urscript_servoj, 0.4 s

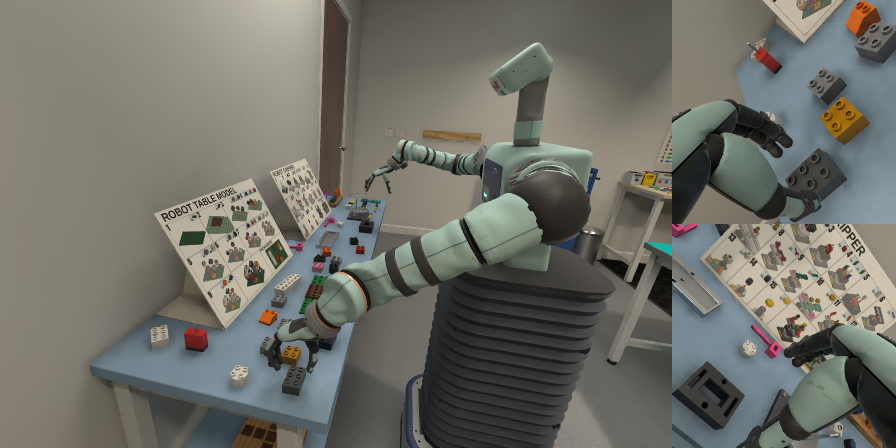R joints 13 79 2 124 88 -88 64, 440 -372 182, 0 0 -100, 100 0 0, 81, tips 13 -10 103, 18 89 104, 3 90 105. L joints 64 91 -92 86 93 -21 25, 503 518 46, 0 0 -100, -100 -3 0, 45, tips 13 -10 105, 18 -68 105, 3 -68 105. Torso joints 257. Base. Camera 352 948 483, 19 -92 -33, -98 -21 5
servoj([0.2321, 1.3703, 0.0285, 2.1653, 1.5300, -1.5288, 1.1187]) # right
rq_move(0) # right
set_thumb([0.013, -0.010, 0.103]) # right
set_index([0.018, 0.089, 0.104]) # right
set_middle([0.003, 0.090, 0.105]) # right
servoj([1.1199, 1.5824, -1.5972, 1.4987, 1.6315, -0.3604, 0.4283]) # left
rq_move(111) # left
set_thumb([0.013, -0.010, 0.105]) # left
set_index([0.018, -0.068, 0.105]) # left
set_middle([0.003, -0.068, 0.105]) # left
set_torso([0.257])
set_base([0.000, 0.000, 0.0000])

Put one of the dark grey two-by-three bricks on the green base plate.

servoj([0.2308, 1.3707, 0.0298, 2.1659, 1.5302, -1.5286, 1.1187]) # right
set_middle([0.003, 0.089, 0.105]) # right
servoj([1.0773, 1.5348, -1.6045, 1.4543, 1.5839, -0.3049, 0.4405]) # left
rq_move(110) # left
set_index([0.018, -0.069, 0.105]) # left
set_middle([0.004, -0.068, 0.105]) # left
set_base([0.000, 0.000, 0.0001])
